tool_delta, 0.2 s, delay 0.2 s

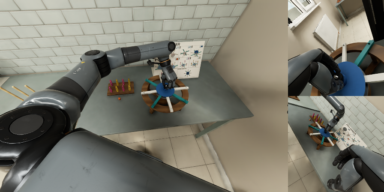R 522 292 130, 0 100 1, -52 0 85, 38, tips 17 20 124, 26 74 124, 6 74 124, -13 40 67. L 148 486 432, 1 100 0, -57 0 82, 19, tips 18 -26 123, 25 -62 124, 6 -63 124, -14 -43 57. Base. Camera 1445, 0 81 58, 100 0 0

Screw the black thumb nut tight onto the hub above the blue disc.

R498501501500500500501t500499500i500500500m500500500r500500500 L499499499500501576501t500501500i500499500m500499500r500501501 B500500500
